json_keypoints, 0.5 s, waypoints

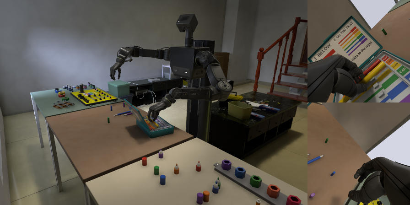R 580 -202 217, 0 0 -100, 98 18 0, 26, tips 13 20 105, 20 59 106, 5 58 105, -8 34 55, -18 33 50. L 601 276 55, 25 -8 -96, -94 20 -26, 7, tips 13 -29 105, 20 -49 105, 5 -48 105, -9 -36 47, -18 -35 43. Base. Camera 1234 1163 517, -56 -77 -31, -81 59 0
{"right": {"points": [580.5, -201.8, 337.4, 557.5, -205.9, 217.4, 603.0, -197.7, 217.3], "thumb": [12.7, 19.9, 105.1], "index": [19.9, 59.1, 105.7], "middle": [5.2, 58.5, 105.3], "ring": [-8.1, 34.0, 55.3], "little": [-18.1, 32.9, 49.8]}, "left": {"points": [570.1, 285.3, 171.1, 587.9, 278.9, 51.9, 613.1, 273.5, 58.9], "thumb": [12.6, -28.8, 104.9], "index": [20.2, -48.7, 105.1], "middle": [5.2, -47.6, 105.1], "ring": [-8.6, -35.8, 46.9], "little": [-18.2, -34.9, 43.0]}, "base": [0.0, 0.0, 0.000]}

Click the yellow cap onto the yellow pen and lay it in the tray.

{"right": {"points": [580.5, -201.7, 337.1, 557.3, -205.9, 217.2, 603.1, -197.6, 217.1], "thumb": [13.1, 19.7, 105.0], "index": [19.9, 59.3, 105.4], "middle": [5.1, 58.7, 105.0], "ring": [-8.1, 34.0, 54.7], "little": [-17.9, 33.0, 49.8]}, "left": {"points": [570.3, 285.2, 157.9, 591.1, 278.1, 39.5, 609.9, 273.8, 44.7], "thumb": [13.0, -44.8, 99.1], "index": [18.8, -42.1, 102.1], "middle": [4.7, -38.3, 100.5], "ring": [-8.9, -35.1, 47.4], "little": [-17.8, -34.0, 43.7]}}
